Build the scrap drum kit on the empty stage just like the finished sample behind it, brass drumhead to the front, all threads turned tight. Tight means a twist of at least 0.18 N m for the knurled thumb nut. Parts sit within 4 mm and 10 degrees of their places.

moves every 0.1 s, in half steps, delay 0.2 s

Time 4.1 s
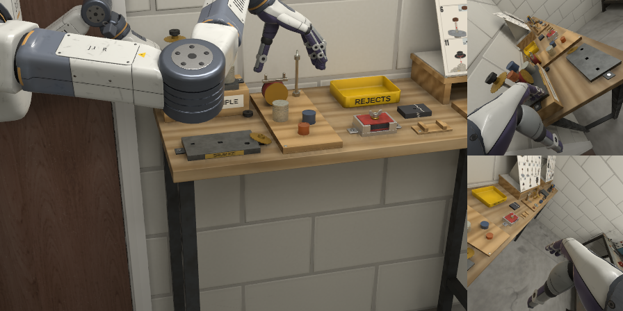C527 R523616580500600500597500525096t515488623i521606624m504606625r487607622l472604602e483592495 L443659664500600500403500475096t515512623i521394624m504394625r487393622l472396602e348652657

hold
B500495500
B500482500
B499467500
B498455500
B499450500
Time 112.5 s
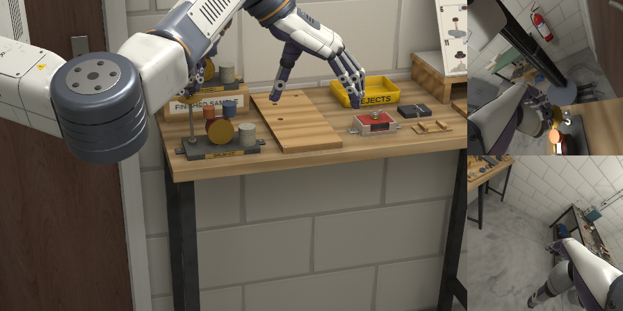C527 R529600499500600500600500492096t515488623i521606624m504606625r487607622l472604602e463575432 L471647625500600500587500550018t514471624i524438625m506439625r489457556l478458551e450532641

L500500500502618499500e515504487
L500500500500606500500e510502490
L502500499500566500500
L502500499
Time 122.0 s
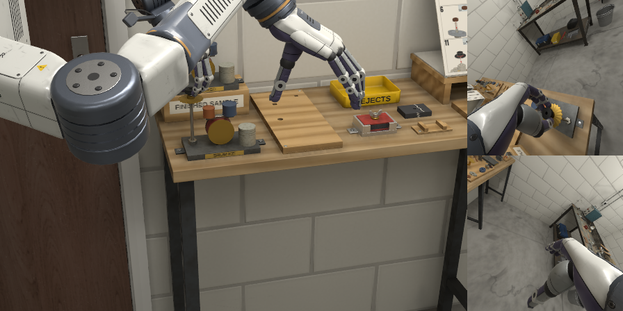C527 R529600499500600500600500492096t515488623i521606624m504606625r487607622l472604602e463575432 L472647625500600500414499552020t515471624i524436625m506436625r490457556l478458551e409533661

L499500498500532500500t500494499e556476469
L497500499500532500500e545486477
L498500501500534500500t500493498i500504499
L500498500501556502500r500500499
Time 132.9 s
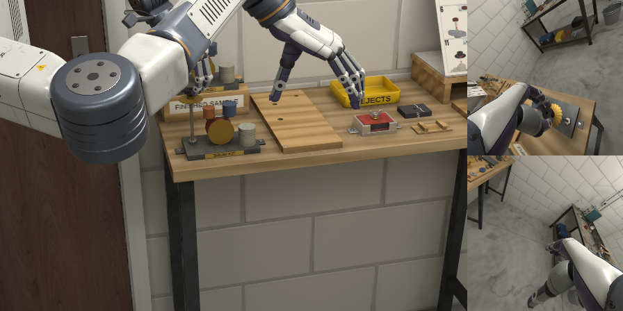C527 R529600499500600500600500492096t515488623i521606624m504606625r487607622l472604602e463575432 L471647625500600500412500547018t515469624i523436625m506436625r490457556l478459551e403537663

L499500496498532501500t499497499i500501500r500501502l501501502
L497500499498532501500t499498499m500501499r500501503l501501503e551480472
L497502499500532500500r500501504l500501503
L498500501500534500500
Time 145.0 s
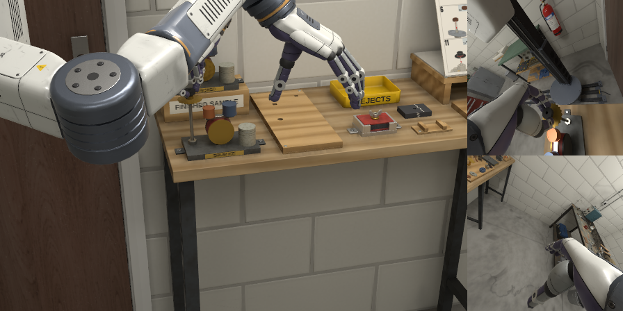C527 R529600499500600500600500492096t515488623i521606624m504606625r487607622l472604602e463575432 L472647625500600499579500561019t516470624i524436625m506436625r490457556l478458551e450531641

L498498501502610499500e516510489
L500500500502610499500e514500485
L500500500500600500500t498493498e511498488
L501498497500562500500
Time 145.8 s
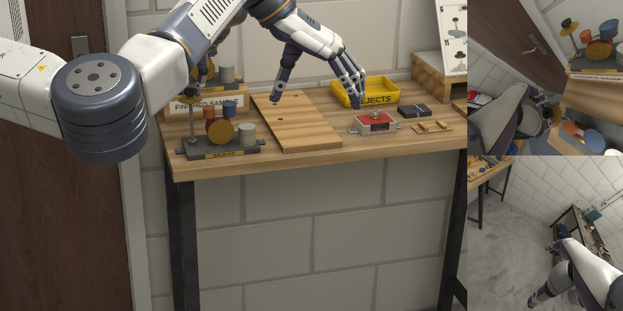C527 R529600499500600500600500492096t515488623i521606624m504606625r487607622l472604602e463575432 L472647625500600500588500453019t515470624i524436625m506436625r490457556l478458551e455534637

L500500500t500499500i500501500m500501500
Lt500502500i500498500m500498500
Lt500503500i500496500m500496500
Lt500504500i500495500m500495500
hold
Lt500503500i500499500m500497500r500502504l500502504
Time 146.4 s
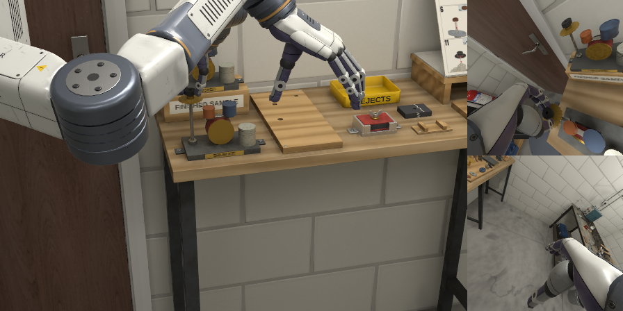C527 R529600499500600500600500492096t515488623i521606624m504606625r487607622l472604602e463575432 L472647625500600500589500454022t515472624i524434625m506435625r490457556l478458551e455534637

Li500499500l500501503
L500500500500498500500t500502500r500502507l501502506
L498500501500488500500
L498500501500470500500r500500502l500500503
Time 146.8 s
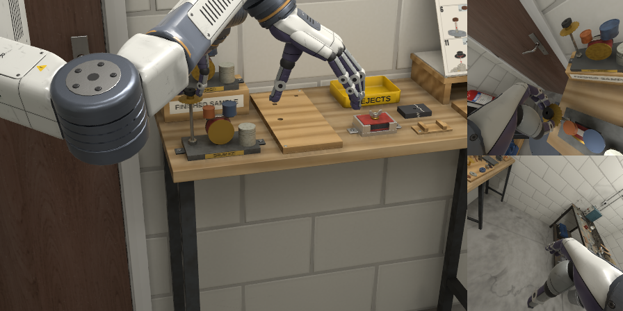C527 R529600499500600500600500492096t515488623i521606624m504606625r487607622l472604602e463575432 L472647625500600500589500454030t515476624i524430625m506430625r490458559l478460553e455534637

L500502500500436500500r500500502l500500502
L501502502500406500500r500500502l500500502
L501500502500390500500
L499500503500388500500r500500502
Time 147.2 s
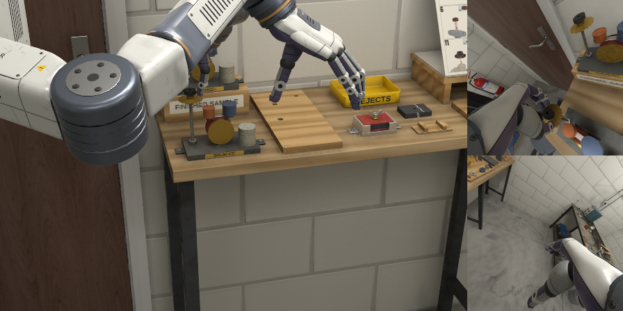C527 R529600499500600500600500492096t515488623i521606624m504606625r487607622l472604602e463575432 L472647625500600500596500474032t515477624i524430625m506430625r490459563l478460557e453535640

L500500500500388500500e436526559
L497500499500390500500r500501501
L500500500499390498500
L500500500499390498500
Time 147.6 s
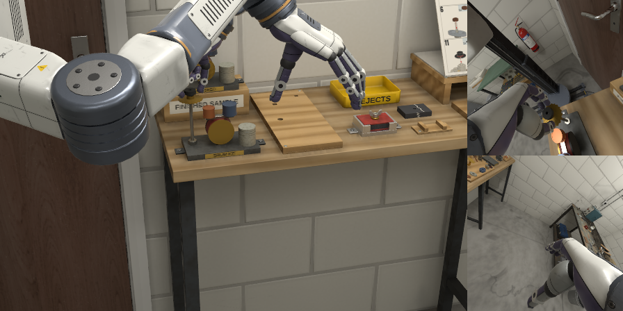C527 R529600499500600500600500492096t515488623i521606624m504606625r487607622l472604602e463575432 L472647625500600501588500548032t515477624i524430625m506430625r490459565l478461559e444540650

L500500500499388498500
L499500498498388501500e416490529
L499500498498390501500
L499500498500388500500
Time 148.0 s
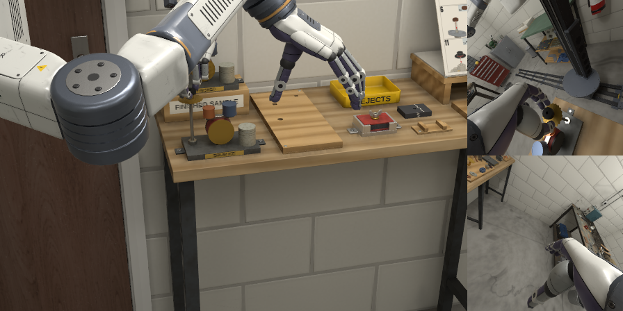C527 R529600499500600500600500492096t515488623i521606624m504606625r487607622l472604602e463575432 L472647625500600501530499596032t515477624i524430625m506430625r490460566l478461559e426543660

L500500500502388499500
L500500500502388499500
L499500503502388499500
L498500501502388499500
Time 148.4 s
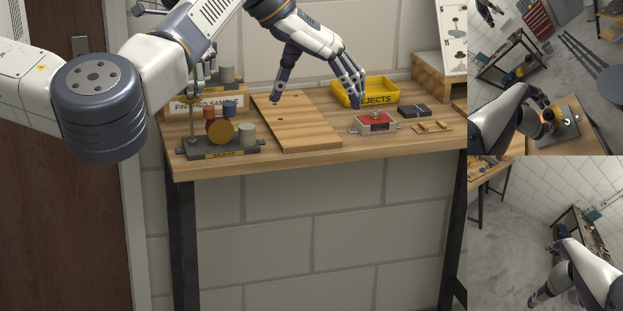C527 R529600499500600500600500492096t515488623i521606624m504606625r487607622l472604602e463575432 L472647624500600500454500589032t515477624i524430625m506430625r490460566l478461559e414537661

L498500501502390499500
L500500500500390500500
L500500500500390500500e492552517
L500500500502390499500
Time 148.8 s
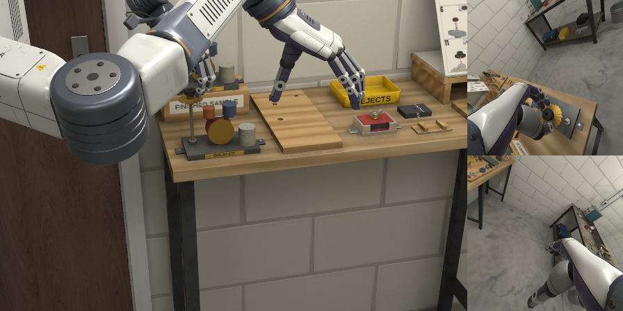C527 R529600499500600500600500492096t515488623i521606624m504606625r487607622l472604602e463575432 L472647625500600500405500531032t515477624i524430625m506430625r490460566l478461559e406536662

L501500502503388501500
L501500502503390501500
L500500500501388502500
L502500499501388502500
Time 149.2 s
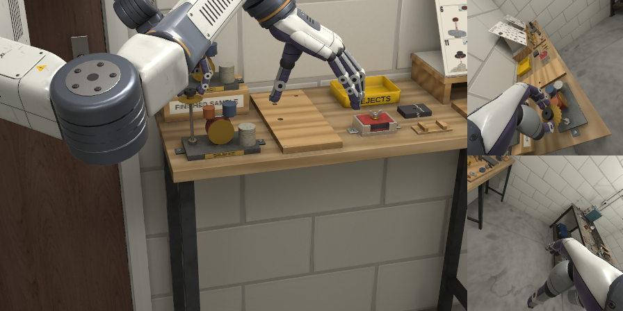C527 R529600499500600500600500492096t515488623i521606624m504606625r487607622l472604602e463575432 L472647625500600499410500457032t515477624i524430625m506430625r490460566l478461559e405550666

L503500501501388502500
L502502499503396501500
L502502499503418501500e553572471
L502500499501442502500e555502484
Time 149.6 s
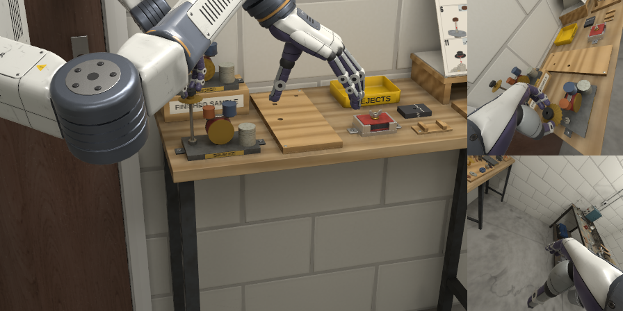C527 R529600499500600500600500492096t515488623i521606624m504606625r487607622l472604602e463575432 L471647625500600499465499406032t515477624i524430625m506430625r490460566l478461559e412580665

L504498502501454502500e553468493
L501500502500456500500e544466494
L501500502500460500500e537470494
L501500502500474500500
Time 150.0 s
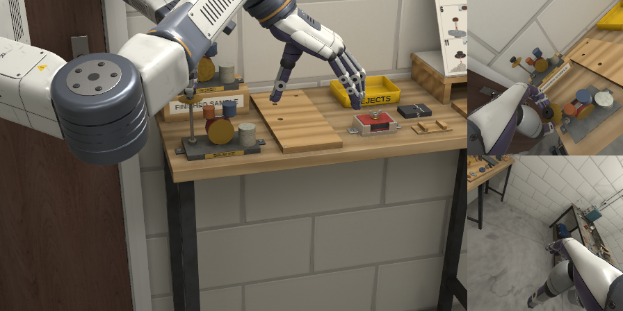C527 R529600499500600500600500492096t515488623i521606624m504606625r487607622l472604602e463575432 L472647625500600500511500401032t515477624i524430625m506430625r490460566l478461559e423586661

hold
hold
hold
Lt500495500i500504500m500505500
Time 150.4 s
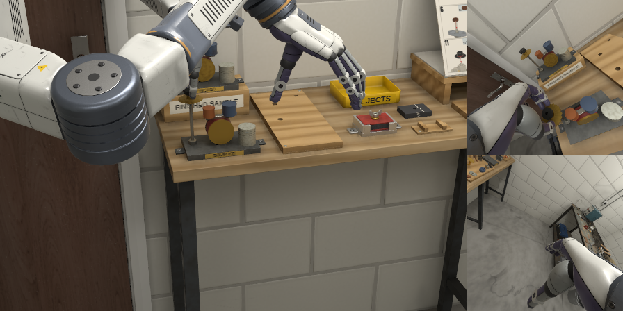C527 R529600499500600500600500492096t515488623i521606624m504606625r487607622l472604602e463575432 L472647625500600500530500405032t515477624i524430625m506430625r490460566l478461559e427583661

hold
Lm500505500
Lt500497500i500504500m500503500
Lt501494499m500503499
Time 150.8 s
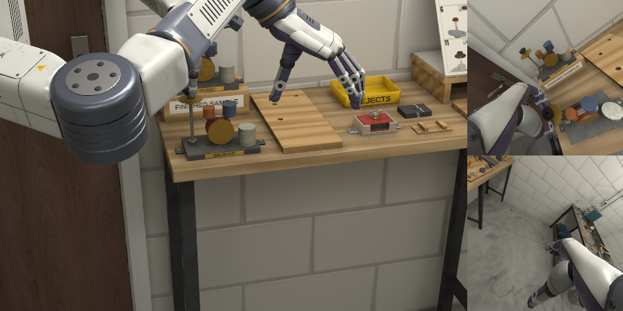C527 R529600499500600500600500492096t515488623i521606624m504606625r487607622l472604602e463575432 L472647625500600500530500405026t515473624i524432625m506433625r490460566l478461559e427583661

Lt501484495i499507498m500507497r500500497l501500498
Lt502481494i499507498m500509496
L500500500500510500500t501485495m500508497r500500497l501500497
L500500500500524500500i499507498m499509497r500500497
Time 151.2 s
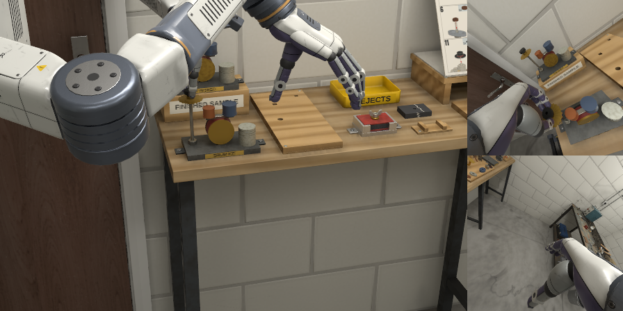C527 R529600499500600500600500492096t515488623i521606624m504606625r487607622l472604602e463575432 L472647625500600500530500404020t515470624i524436625m506435625r490460565l479461559e427583661

L500500500500558500500t500487496m499508497r500500497l500500498
L500500500500592500500r500500497l500500498
L498498501500612500500m500507498r500500497l500499498
L497498499500616500500l500499498
